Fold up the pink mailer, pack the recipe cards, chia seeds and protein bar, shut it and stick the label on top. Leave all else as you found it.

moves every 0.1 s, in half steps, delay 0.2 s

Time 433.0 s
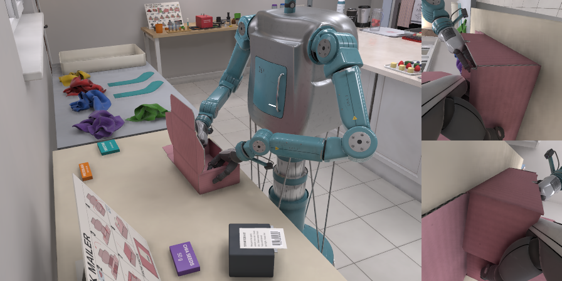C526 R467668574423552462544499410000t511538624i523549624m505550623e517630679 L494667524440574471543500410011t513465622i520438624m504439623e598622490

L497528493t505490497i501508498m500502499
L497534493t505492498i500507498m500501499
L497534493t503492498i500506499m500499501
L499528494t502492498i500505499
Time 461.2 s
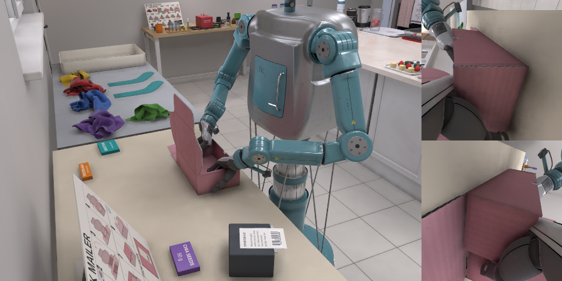C526 R471668574422553468537499407000t514541623i519553625m504553624e511627680 L493673522440576474540500408027t515474625i521431625m504433625e599630503

hold
L504494498498504505500t500506500i501492501m500494500
L507458501t500511500i501485500m500489500
L510420509501502508500t500516500i500482500m500484500e517490490
L517404514502500504500t500517500i499486500m500483500e516490491
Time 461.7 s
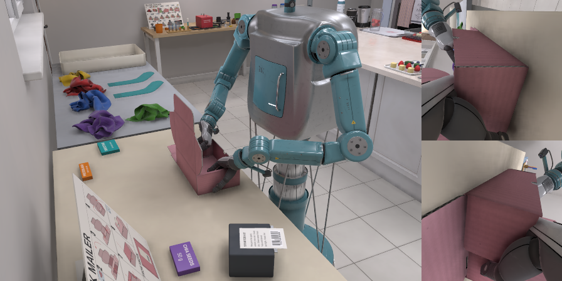C526 R471668574422553468538499407000t514541623i519553625m504553624e511627680 L494673522441576474540499408031t515475625i522427625m504431625e599630503

L515410519504500494500t500516500i499490500m500485500e493494490
L505426522506502484500i499496500e464498488
L490452526511502475500i500499500
L477474528515500469500
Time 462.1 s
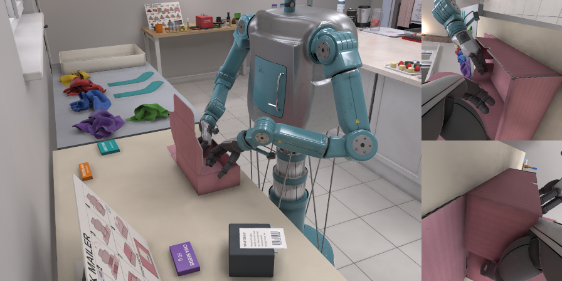C526 R471668573422553468538499407000t514541623i519553625m504553624e511627680 L497655525441577475539500408070t515494625i521407626m504411626e601628500

L473486527515500465500
L475488527514500468500
L484492518508500479500
hold
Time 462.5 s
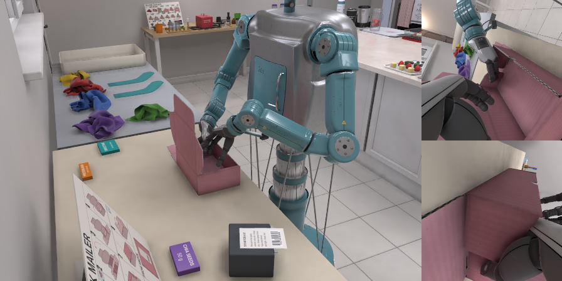C526 R471668573422553468538499407000t514541623i519553625m504553624e511627680 L494648530458589483539501408078t515500625i521406626m504407626e585628499

hold
hold
hold
Re510504498
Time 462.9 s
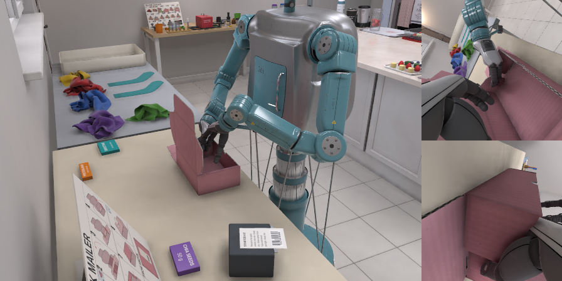C526 R471668573422553468538499407000t514541623i519553625m504553624e511627680 L492647533466593486539500408078t515500625i521406626m504407626e578628500

Re527512497
Re541518493
Re546522490
R500506500e547520488
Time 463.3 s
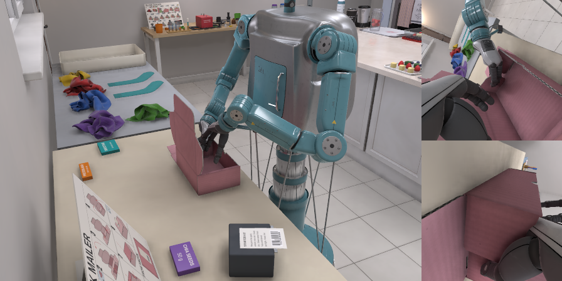C526 R471668573422553468538499407000t514541623i519553625m504553624e513628680 L492647533466593486539500408078t515500625i521406626m504407626e579628500

Re548518485
R500506500500498500500e545516484
hold
hold
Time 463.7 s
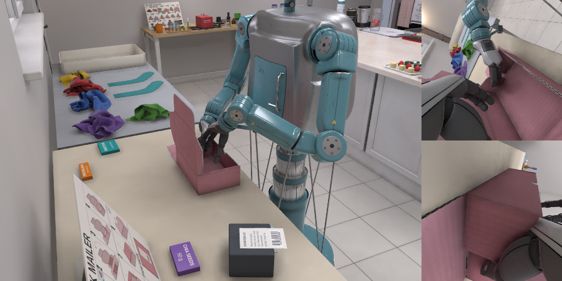C526 R471668573422553468538500407000t514541623i519553625m504553624e522631677 L492647533466593486539500408078t515500625i521406626m504407626e579628500

hold
L492500506507502486500
L482500514514502472500
L478502519515500465500
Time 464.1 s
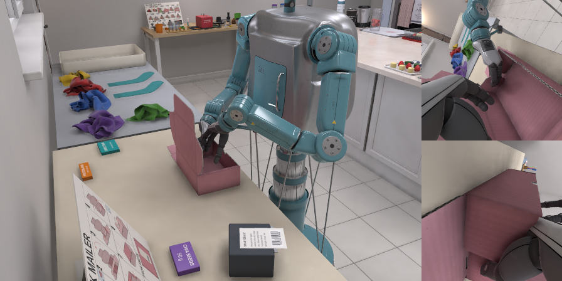C526 R471668573422553468538499407000t514541623i519553625m504553624e525633676 L492648533467593486539500408078t515500625i521406626m504407626e579628500

L480510520515500465500
L483536516512500468500
R500504500t503519491i501487494m500495497 L484564514510500474500
R502498499501500497500t501507498i501495498m500498499 L491590509506500484500
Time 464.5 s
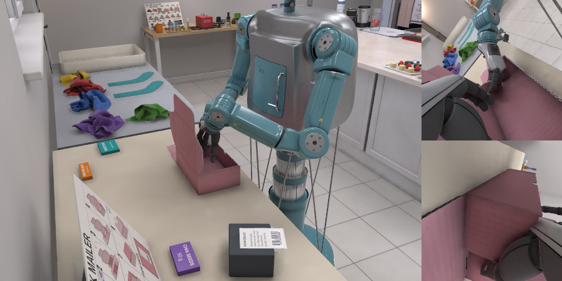C526 R471668573422553468538499407000t514541623i519553625m504553624e525633676 L489649537490599497538501408078t515500625i521406626m504407626e566625502

R501492497502502495500t500499500i500501500m500501500 L497600503
R501492497t500499500i499501500m500501500 L500588500
R501488497499500498500i499500500 L502566499
R503456501498500495500i499500500 L505550498
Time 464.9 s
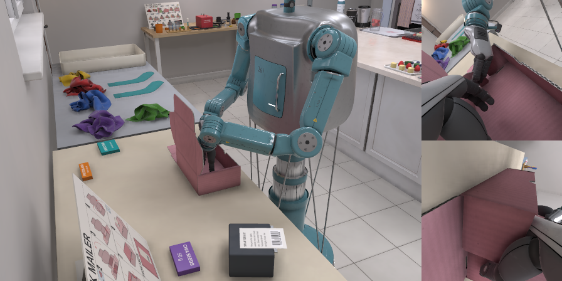C526 R471668573423556469537499407000t514539624i519555625m504554625e525633676 L488668539501600501538500408078t515500625i521406626m504407626e563627506

R505420506496500486500t500497500i500504500m500504500 L510540493
R505414511494500476500t500489500i501511500m500509500 L512532492
R502432514492500466500t501483500i502515500m500514500 L511532491t501496500i500503500m500501500
R495454522488500464500t501481500i502517500m500514500 Lt501494501i500504501
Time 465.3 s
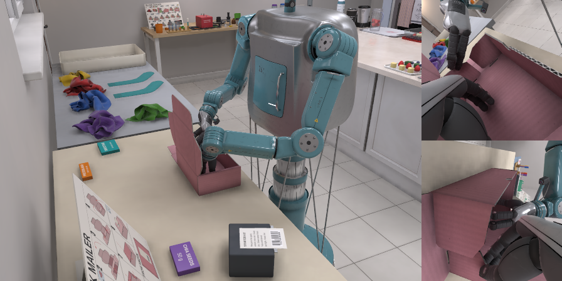C526 R472657574427560468537495407005t514537624i518557625m504557625e522632677 L488674539499600500538501408078t514500625i521406626m504407625e565628508

R490470533486500463500t501484500i502515500m500515500e466464546
R485484540482498464500m500512500 L510532493t501496501
R480494544480498465500 Li500504500
R477498547481498467500 Lt501493500i500506500
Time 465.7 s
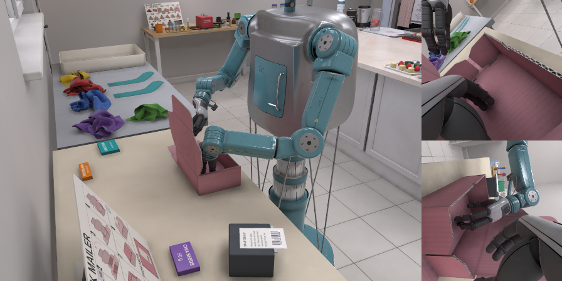C526 R472648580444573462533478408045t515517624i521577625m504575625e514625685 L488674539499600500538500408078t514499625i521406626m504406625e565628508

R479500547481498467500 Lt501492500i500507500m500503500
R478500545484500468500e477440541 Li500506501m500503501
R478500540484500470500e508478523 Lt501494501i500505501m500502501
R483502540483498471500e529508511 Lt501495501i500504501
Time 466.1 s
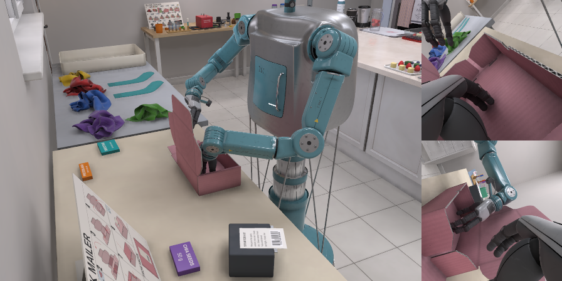C526 R469648589463578450528458413052t515514624i521580625m504580625e505611698 L488674539499600500538500408078t514499624i521406625m504407624e565628508

R480502544482498469500e537520503 Lt501497501i500503500m500502501
R476506550480498465500e534524498 Lm500501501
R474512555480498465500 Lt501498501i500502500
R469524564480498465500 Lt501499500i500501500
